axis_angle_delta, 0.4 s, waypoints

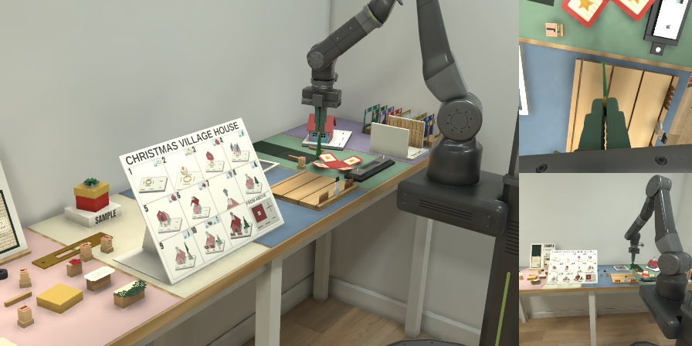R 461 78 1021, 0 0 -100, -96 -27 0, 2. Base. Camera -586 1718 1580, 58 -74 -34, -78 -62 2

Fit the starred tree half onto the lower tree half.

position: 7.4 -12.6 5.4; rotation: 0.00 -0.01 1.00 28.3; gripper: 0.0
base: 0.0 0.0 0.0
